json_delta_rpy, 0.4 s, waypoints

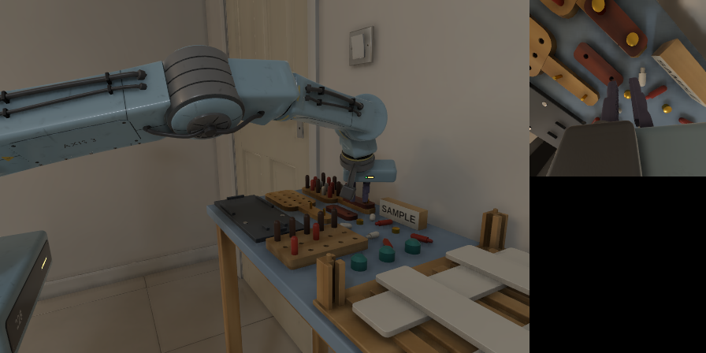R 808 31 55, 24 33 -91, 81 -58 0, 15. Base. Camera 341 -554 278, 38 90 -23, 92 -40 -4

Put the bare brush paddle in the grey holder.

{"arm": {"position": {"x": -49.4, "y": 60.6, "z": 0.5}, "rotation": {"roll": -11.8, "pitch": 8.3, "yaw": 20.5}}, "base": {"forward": 0.0, "left": -0.1, "turn_left": 0.0}}
